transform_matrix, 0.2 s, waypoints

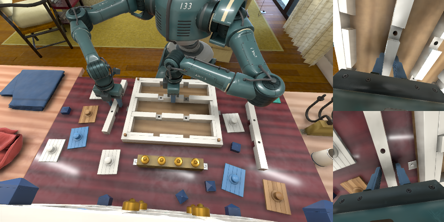R 491 -80 22, 0 0 -100, -44 90 0, 38. L 322 138 40, 1 0 -100, 86 50 1, 23. Base. Camera 691 362 599, -44 -32 -84, -56 83 -2
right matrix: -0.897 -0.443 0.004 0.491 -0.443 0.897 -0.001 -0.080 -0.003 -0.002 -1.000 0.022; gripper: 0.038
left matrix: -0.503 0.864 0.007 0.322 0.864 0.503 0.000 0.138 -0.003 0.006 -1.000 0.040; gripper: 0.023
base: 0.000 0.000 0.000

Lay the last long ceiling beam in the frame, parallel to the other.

right matrix: -0.897 -0.443 0.004 0.491 -0.443 0.897 -0.001 -0.080 -0.003 -0.003 -1.000 0.022
left matrix: -0.503 0.864 0.006 0.321 0.864 0.503 0.001 0.139 -0.003 0.006 -1.000 0.035; gripper: 0.000
